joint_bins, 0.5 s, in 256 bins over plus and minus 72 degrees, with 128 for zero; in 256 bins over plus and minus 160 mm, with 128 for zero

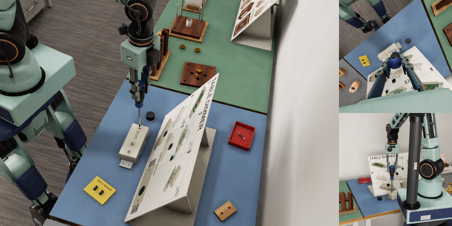R joints -42 8 -21 124 4 49 -154, 371 137 1072, 0 0 -100, 14 99 -1, 31. Torso joints 431. Base. Camera 710 -442 1750, -25 61 -76, 89 46 7

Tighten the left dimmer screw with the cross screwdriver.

130 128 130 128 127 128 115 0 128 128 128 128
